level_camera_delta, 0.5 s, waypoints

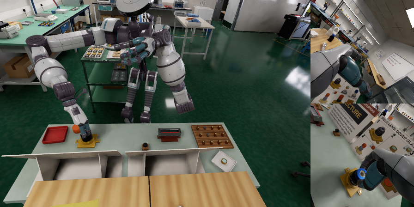R -359 725 629, 0 100 1, 60 0 -80, 38, tips 20 27 153, 30 87 155, 6 84 154. L -121 248 638, -92 16 -37, -37 6 93, 119, tips 21 13 152, 30 -130 154, 6 -130 154. Camera 826, 4 62 78, 100 -7 0

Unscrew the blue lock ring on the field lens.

R502498502500427499485t504531491i499479494m501491497 L500499501
